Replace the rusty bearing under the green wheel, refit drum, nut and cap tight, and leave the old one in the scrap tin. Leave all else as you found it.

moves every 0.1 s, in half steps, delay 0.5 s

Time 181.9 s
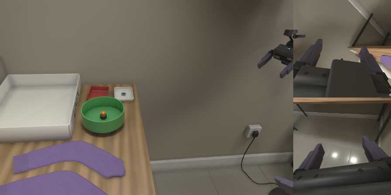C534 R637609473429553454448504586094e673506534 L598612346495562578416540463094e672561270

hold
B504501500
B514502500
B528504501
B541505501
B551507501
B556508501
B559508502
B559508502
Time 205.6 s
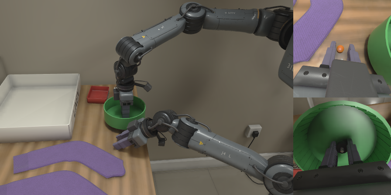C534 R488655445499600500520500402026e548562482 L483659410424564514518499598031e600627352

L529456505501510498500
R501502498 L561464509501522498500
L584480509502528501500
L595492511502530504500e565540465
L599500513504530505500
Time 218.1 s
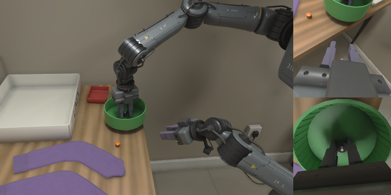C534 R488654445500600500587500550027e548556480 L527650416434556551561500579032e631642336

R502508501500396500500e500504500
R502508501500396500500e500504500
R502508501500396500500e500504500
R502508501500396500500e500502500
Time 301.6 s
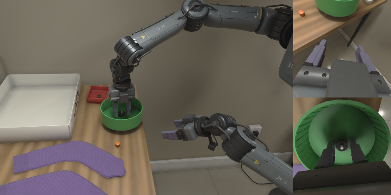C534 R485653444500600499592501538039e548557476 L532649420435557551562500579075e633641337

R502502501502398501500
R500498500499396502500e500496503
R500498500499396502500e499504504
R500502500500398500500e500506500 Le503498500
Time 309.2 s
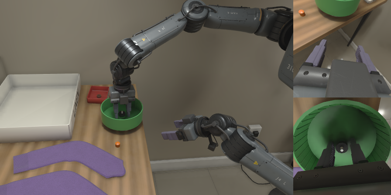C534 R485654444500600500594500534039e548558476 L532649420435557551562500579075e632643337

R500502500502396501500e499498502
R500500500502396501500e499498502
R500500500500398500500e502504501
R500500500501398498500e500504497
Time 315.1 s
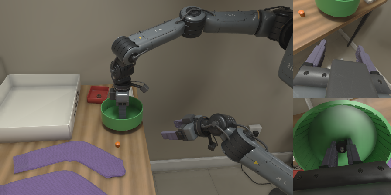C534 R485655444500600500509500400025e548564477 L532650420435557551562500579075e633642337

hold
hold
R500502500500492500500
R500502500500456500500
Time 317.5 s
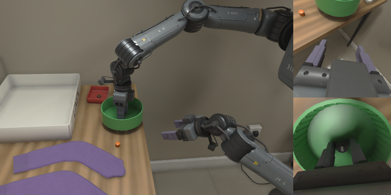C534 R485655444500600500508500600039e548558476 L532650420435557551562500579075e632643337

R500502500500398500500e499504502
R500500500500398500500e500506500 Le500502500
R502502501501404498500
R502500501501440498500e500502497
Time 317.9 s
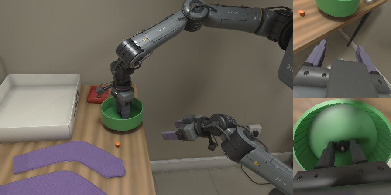C534 R485654444500600500435499576039e548557476 L532650420435557551562500579075e632643337

R498496499500480500500
hold
hold
hold
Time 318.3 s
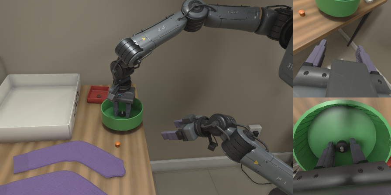C534 R485655444500600500400500509039e548558476 L532650420435557551562500579075e633642337

hold
hold
R500500500497500500461
hold
R500500503
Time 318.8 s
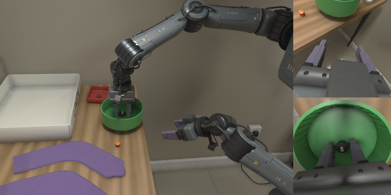C534 R485654444500600500400500491039e548558476 L532650420435557551562500579075e632643337

hold
hold
hold
R500502500500502500500
R502506501501516498500
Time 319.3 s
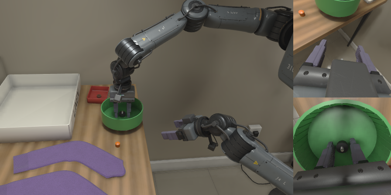C534 R485654444500600499400500491039e548558476 L532650420435557551562500579075e632643337

R503510500501534498500
R503512500500562500500
R503512500500586500500
R503512500501598498500
R503512500501600498500
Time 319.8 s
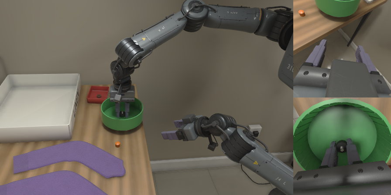C534 R485654444500600499400500492025e548558477 L532650420435557551562500579075e632643337

R503512500500600500500
R504512501498600499500e500516503
R503512502500600497500e500508497 Le501498498
R504512501500600497500e500506497
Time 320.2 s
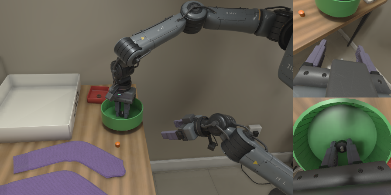C534 R485654444500600499406500535025e548561477 L532650420435557551562500579075e632643337

R504512501500600500500e500508503
R504512501498600499500e500508497 Le500498500
R503512502500600497500e499506494
R503510502500600497500e501506496
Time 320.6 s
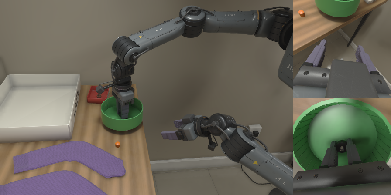C534 R485655444499600499455500590025e548564478 L532649420435557551562500579075e633642337

R503510502498600499500e500508503
R503510502500600500500e500504503
R503510502500600500500e500506503
R503510502498600499500e500506503
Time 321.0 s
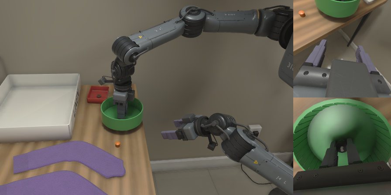C534 R485655444500600500529500596025e548564477 L531649420435557551562500579075e633642337

R503510502498602499500e500504503
R503510502500600500500e500506503
R503510502500600500500e500506503
R504512501498596499500e500506503
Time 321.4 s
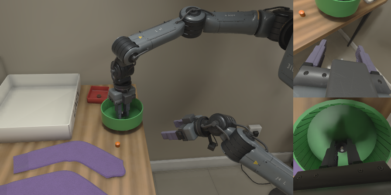C534 R485655444500600500586500550025e548564477 L531650420435557551562500579075e632642337

R506520502498574499500e499508504
R508528503500552500500e501514506
R510536503500540500500
R512544504501538498500
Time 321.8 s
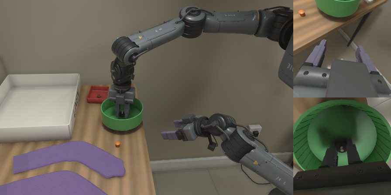C534 R485655444500600500597500478025e548565477 L532649420435557551562500579075e632642337

R513544503501538498500
R513542503501538498500
R513542503500538497500e502518497
R513542503500538497500e498516496
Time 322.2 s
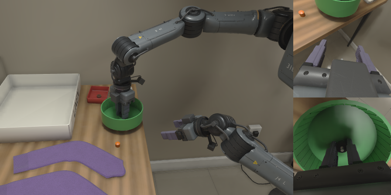C534 R485655444500600500570500429025e548565478 L531650420435557551562500579075e632642337

R513542503501538498500e501522498
R513542503501540498500e501526498
R513542503500540497500e501518496
R513542503500536497500e501516496
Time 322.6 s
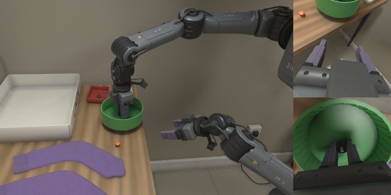C534 R485655444499600500548500412025e548566478 L531649420435557551562500579075e633642337

R513542503500524497500
hold
hold
R513542503501520498500
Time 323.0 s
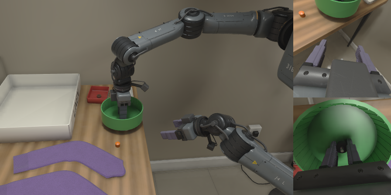C534 R485655444499600500522500402025e548566478 L531649420435557551562500579075e632643337

R513542503500536497500
R516542502500540497500
R518542504500538497500
R518542504500526497500
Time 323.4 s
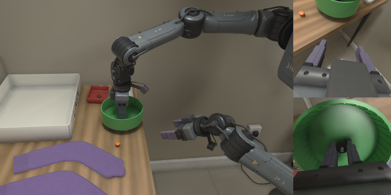C534 R485655444499600499506499400025e548565478 L531649420435557551562500579075e632642337

hold
hold
R519542502500522497500
R519542502500536497500
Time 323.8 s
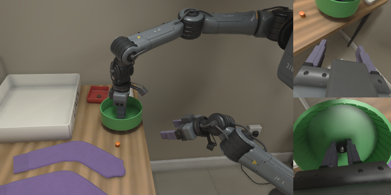C534 R484655444499600500487499401025e548567478 L531649420435557551562500579075e632642337

R519542502500526497500
hold
hold
R514532501
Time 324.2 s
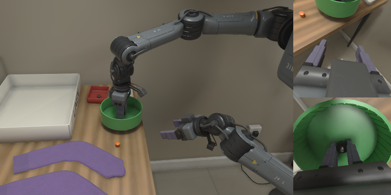C534 R484655444499600500478499403025e548567478 L531649420435557551562500579075e632642337

R509520502500502497500
R504510501498502499500
R502500501500500500515
R500498500
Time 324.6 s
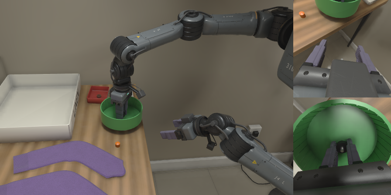C534 R484655445499600500464499407025e548568478 L531649420435557551562500579075e632642337

hold
hold
hold
hold
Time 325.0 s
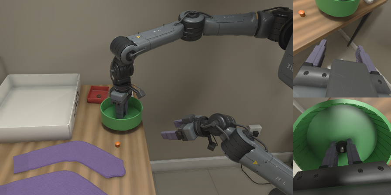C534 R485655445499600500463499407025e548568477 L532650420435557551562500579075e632642337

R500498500
R500480500e498480506
R500458500499496502500e501462516 Le500502500
R498442493499480507500e501450528
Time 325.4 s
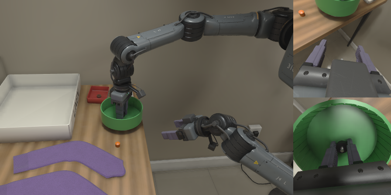C534 R485655445499600500464499407033e548568477 L532649420435557551562500579075e632642337

R494436485500460513500e504442531
R497452478503436515500e506448525
R496466469506418518500
R496478466511410519500
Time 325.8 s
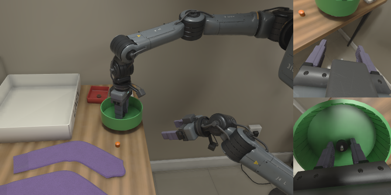C534 R484653444499600500464499407040e548566477 L532650420435557551562500579075e632643337

R494482465514410518500
R496488466516410515500
R497492465519412515500
R496494466522412514500
